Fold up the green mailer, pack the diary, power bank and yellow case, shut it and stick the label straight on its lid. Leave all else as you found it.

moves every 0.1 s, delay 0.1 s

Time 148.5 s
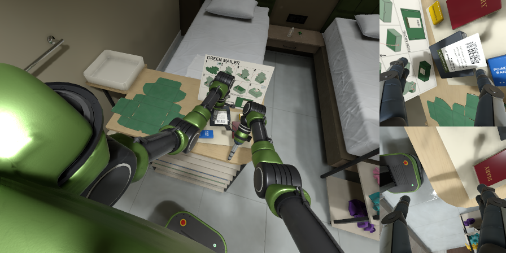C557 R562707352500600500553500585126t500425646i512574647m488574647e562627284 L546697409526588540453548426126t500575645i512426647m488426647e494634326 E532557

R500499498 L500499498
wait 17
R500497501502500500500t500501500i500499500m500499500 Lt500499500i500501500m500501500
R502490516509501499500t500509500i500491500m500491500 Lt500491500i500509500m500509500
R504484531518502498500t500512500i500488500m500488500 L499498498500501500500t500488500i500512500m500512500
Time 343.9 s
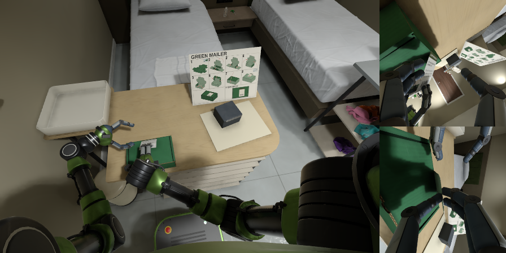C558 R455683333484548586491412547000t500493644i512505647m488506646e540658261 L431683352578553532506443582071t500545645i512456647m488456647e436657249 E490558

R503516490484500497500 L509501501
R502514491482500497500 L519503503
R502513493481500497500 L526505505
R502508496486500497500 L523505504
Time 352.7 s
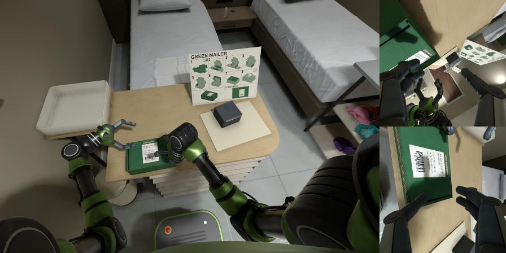C558 R478681336458574552486438577054t500462646i512533647m488534647e551659258 L433679350578553532505442582074t500545645i512451647m488456647e437658247 E490558

R561483510513504508500 L459484480
R550485508511504506500 L466486482
R531491505 L479491489
hold
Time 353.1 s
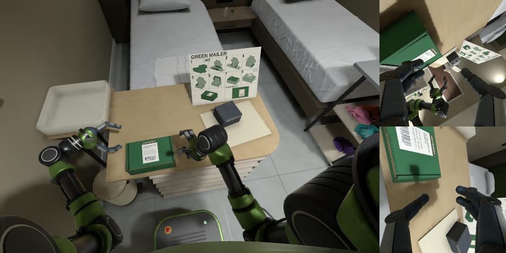C558 R499675340454562563495427568052t500464646i512533647m488534647e559658244 L418674343578553533505442582072t500545645i512456646m488456647e433657249 E490558

L498499499
hold
hold
hold
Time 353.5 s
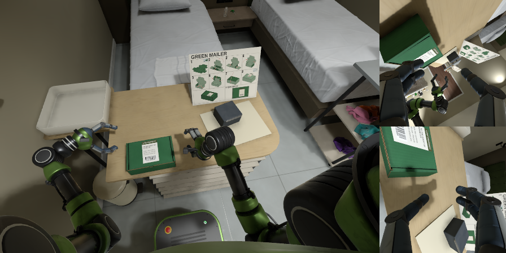C558 R501675341454561564496426567052t500464646i512533647m488534647e559658243 L417673343578553532505443582072t500545645i512456647m488456647e433657249 E490558

hold
hold
hold
hold
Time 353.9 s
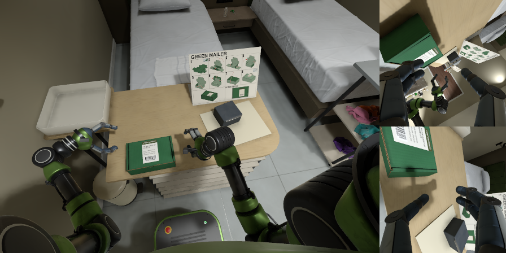C558 R501675341454561564496426567052t500464646i512533647m488534647e559658243 L417673343578553532505443582072t500545645i512456647m488456647e433657249 E490558

hold
hold
hold
hold
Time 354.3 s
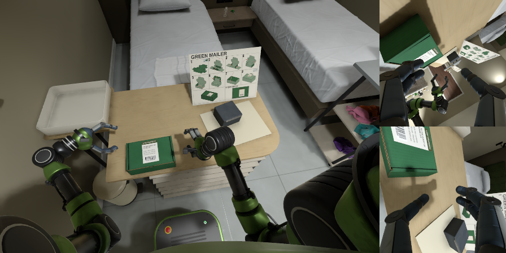C558 R501675341454561564496426567052t500464646i512533647m488534647e559658243 L417673343578553532505443582072t500545645i512456647m488456647e433657249 E490558

hold
hold
hold
hold
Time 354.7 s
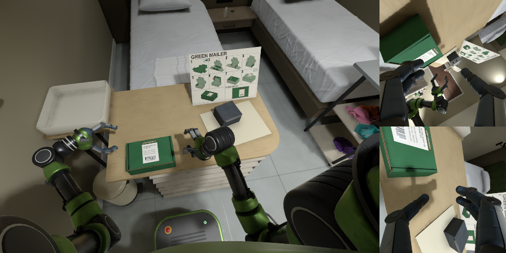C558 R501675341454561564496426567052t500464646i512533647m488534647e559658243 L417673343578553532505443582072t500545645i512456647m488456647e433657249 E490558

done
